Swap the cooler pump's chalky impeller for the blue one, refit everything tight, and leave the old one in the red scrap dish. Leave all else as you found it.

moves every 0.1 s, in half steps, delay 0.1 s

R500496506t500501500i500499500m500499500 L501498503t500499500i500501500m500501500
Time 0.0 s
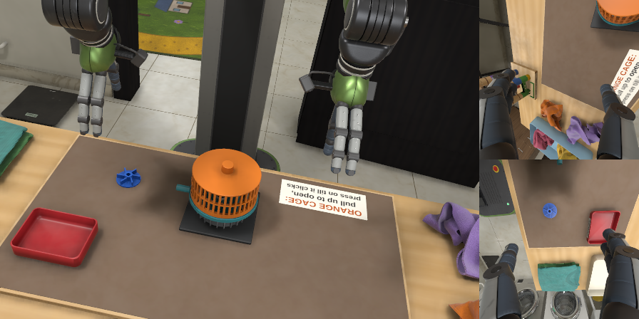C541 R453627427500600500490500401126t500425646i512574647m488574647e458540490 L558620396495588452509548587126t500575645i512426647m488426647e568558494

R500498500496500501500t500509500i500491500m500491500 L497500503498494499500t500491500i500509500m500509500
R499500489491500501500t500512500i500488500m500488500 L491502503494486500500t500488500i500512500m500512500
R493508489487506502500t500511500i500489500m500489500 L477506507489468501500t500489500i500511500m500511500
R484514499487516506500t500510499i500490499m500490499 L463512511482448503500t500489500i500511500m500511500
R462524515484538512500t500511500i500489500m500489500 L449516521479428506500t500489500i500511500m500511500
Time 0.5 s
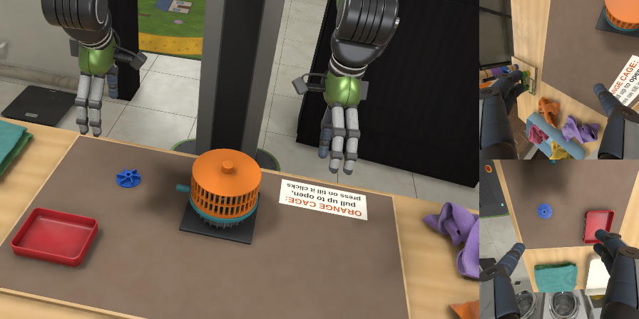C541 R453628424499600495488495401107t500437646i512561647m488561647e458541490 L555621396501586449498551586107t500563646i512438647m488438647e567559496

R441528527479564519500t500511500i500489500m500489500 L437520539477412512500t500489500i500511500m500511500
R425524549476586522500t500512500i500488500m500488500 L432522556480404517500t500489500i500511500m500511500
R423510570474602521500t500511500i500489500m500489500 L429524570484402522500t500489500i500511500m500511500
R428500594477610518500t500511500i500489500m500489500 L427526582489404528500t500489500i500511500m500511500
R438498614479618514500t500511500i500488500m500488500 L426528594493406534500t500489500i500511500m500511500
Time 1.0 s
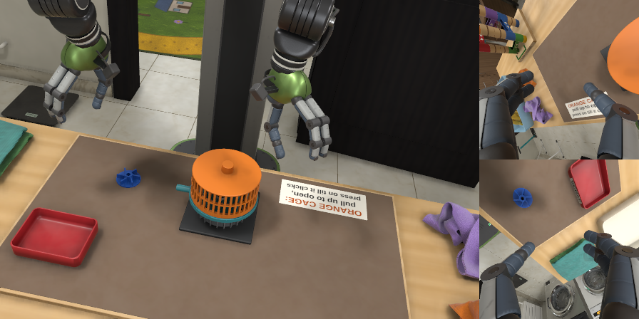C541 R438633433478597486438475426073t500454646i512544647m488544647e455561509 L541626406530580448441559555074t500546646i512455647m488455647e560567508

R455508633483622507500t500512500i500488500m500488500 L421530603498410537500t500492499i500506499m500506499
R475524643485622500500t500504500i500498500m500498500 L419530606506414540500t500498500i500502500m500502500
R496534648488618492500t500510498i500493499m500493499 L417526608510420541500t500493499i500506499m500506499
R515538648490614484500t500503500i500497500m500497500 L417524608514424542500t500481496i500515498m500515498
R532528641492606480500t500509498i500493499m500493499 L415520607516430543500t500496500i500503500m500503500
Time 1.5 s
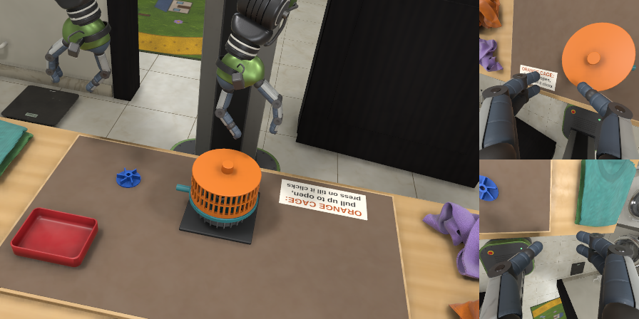C541 R430637463470595501405470508048t500468645i512533647m488533647e456579543 L523633429534590472407535502054t500535645i512465646m488465646e558574522

R543510627493596477500t500522494i500482496m500482496 L416516605520434542500t500505501i500497501m500497501
R545494603495576477500t500503500i500497500m500497500 L418512600521440540500
R534488570497552482500t500494502i500502501m500502501 L426506587522448536500
R523490539499532489500 L440502569517460531500
R513494519499516496500 L460500546512474521500
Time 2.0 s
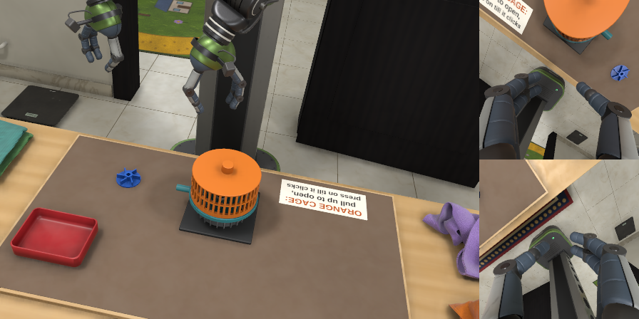C541 R439639487489599510424485564035t500474645i512526646m488526646e465582571 L504636452511599498409510460054t500536646i512465647m488465647e559578533

R506496508i500502500m500502500 L476500528508484513500
R503498505 L489500515
hold
R501498503500500500500 L501498504499498502500
R501498503
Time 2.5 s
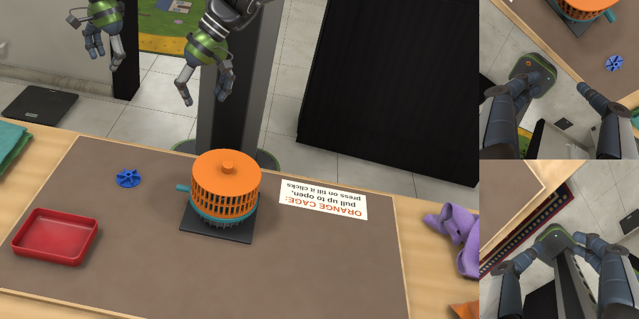C541 R440638488491599510427486567042t500470646i512529646m488529646e467582574 L499637457503600504413505452055t500536646i512465647m488465647e560579536

L501498503500500500500
hold
L502500501
hold
hold
hold
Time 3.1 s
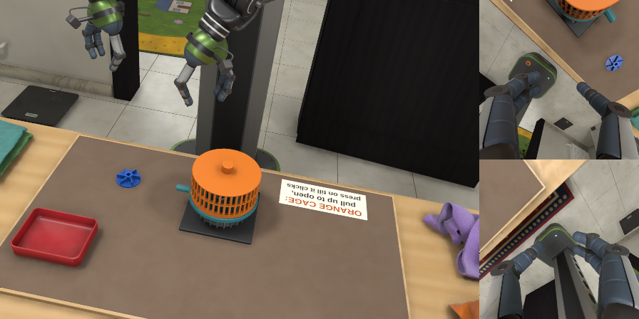C541 R440638489491599510427486567042t500470646i512529646m488529646e467582574 L499637457503600504413505451055t500536646i512465647m488465647e560579536

hold
hold
R503498503 L503496503
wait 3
R501498503
B505499504
B516496510
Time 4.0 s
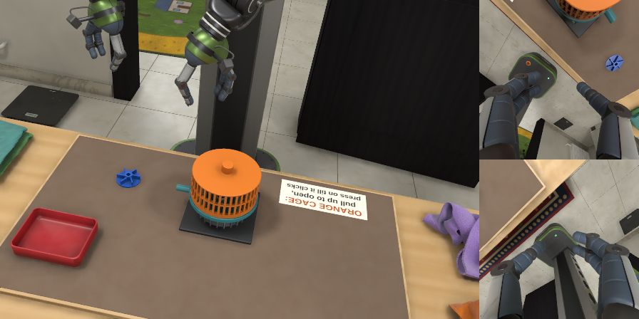C541 R440638489491599510427486567042t500470646i512529646m488529646e467582574 L499636457503600504413505451055t500536646i512465647m488465647e560579536

B528493518
L498504493 B538491524
B545490529
B550490532
B551489533
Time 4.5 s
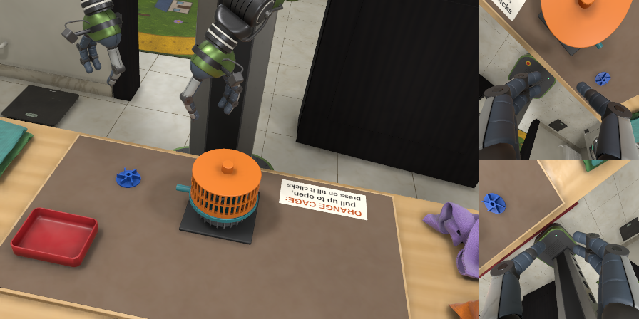C541 R442638468490599509423487562042t500470646i512529646m488529646e462582554 L503636441503600504416505445055t500536646i512465647m488465647e559579523

B550490533
B547491531
B537492524
B527492515
B517495507
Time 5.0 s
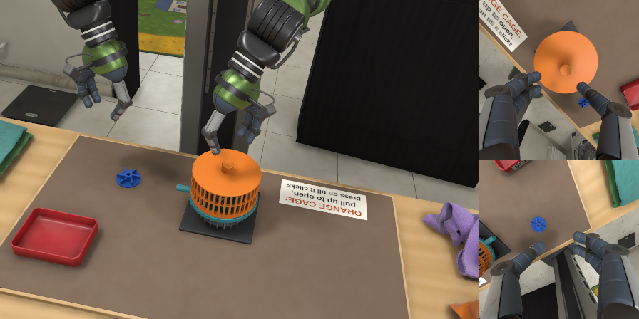C541 R449637436489599508416486552042t500470646i512529646m488529646e459582521 L514635416502600504424504436055t500536646i512465647m488465647e557578502

hold
hold
hold
hold
hold
